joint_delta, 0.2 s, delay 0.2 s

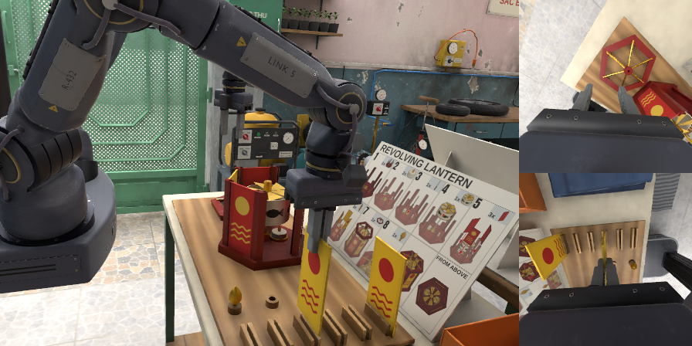R joints 39 31 29 87 -38 65 -88, 480 -393 952, 0 0 -100, -100 0 0, 3. L joints 16 34 30 87 -38 71 -122, 510 219 992, 0 0 -100, 54 -84 -1, 48. Torso joints 523. Base. Camera 181 -894 1251, 34 89 -31, 94 -34 7

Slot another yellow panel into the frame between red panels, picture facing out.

R401452494447546609726497 L500500500499500500500500 B500500500
